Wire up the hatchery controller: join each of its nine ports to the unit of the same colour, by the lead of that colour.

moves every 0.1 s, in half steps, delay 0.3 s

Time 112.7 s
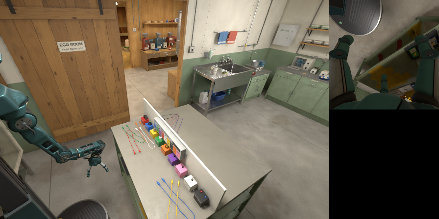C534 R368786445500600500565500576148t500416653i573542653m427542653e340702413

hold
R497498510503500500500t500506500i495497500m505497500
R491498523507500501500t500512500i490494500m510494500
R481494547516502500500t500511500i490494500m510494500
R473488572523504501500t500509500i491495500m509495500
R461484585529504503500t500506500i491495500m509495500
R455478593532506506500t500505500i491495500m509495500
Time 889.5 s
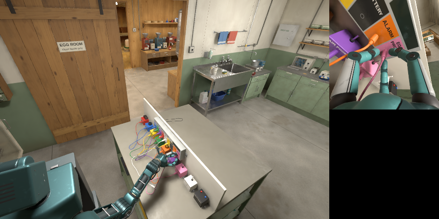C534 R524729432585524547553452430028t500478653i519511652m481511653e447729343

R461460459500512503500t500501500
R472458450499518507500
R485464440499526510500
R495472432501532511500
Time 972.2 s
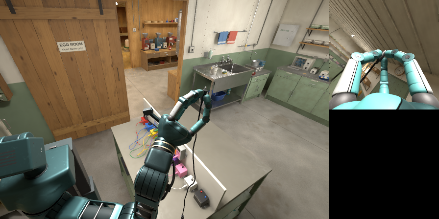C534 R525549340558432544524463410010t500486652i509505651m487507652e477646302

R532554564495472506500m503496498
R527564555495480506500m503496498
R523580544496488505500m503496498
R518596534m502496498
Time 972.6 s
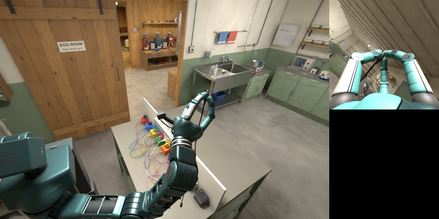C534 R534562358547438563550460423010t500486652i509505651m487507652e479645312

R515600529m502496498
R512598526m502496498
R504584520m503496499
R499568510m503496499
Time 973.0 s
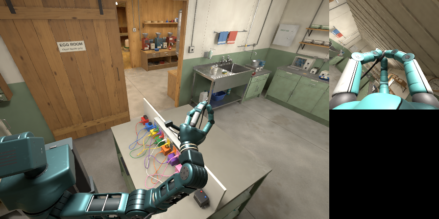C534 R538580367544440567557460428010t500486652i509505651m487507652e481661317

R496548502m503496499
R496530499m503496498
R496518499m503496498
R497510500m503496498
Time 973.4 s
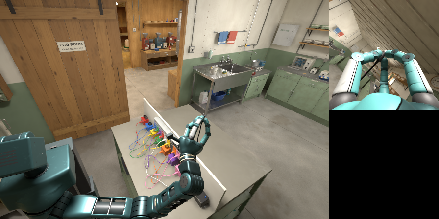C534 R539595371544440567557460428010t500486652i509505651m487507652e481673319

R498506499m503496498
R498504499m503496498
R498506499500498500500m503496498
R498506499t500503499m503496498
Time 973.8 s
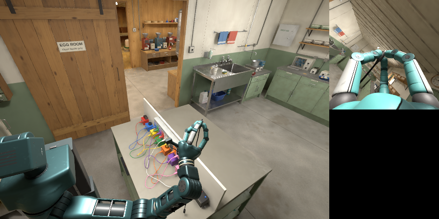C534 R539600371544440567557460428010t500486652i509505651m487507652e481678319

Rm503496498
R497504500m503496498
R497504500m502496498
R498504499m502496498
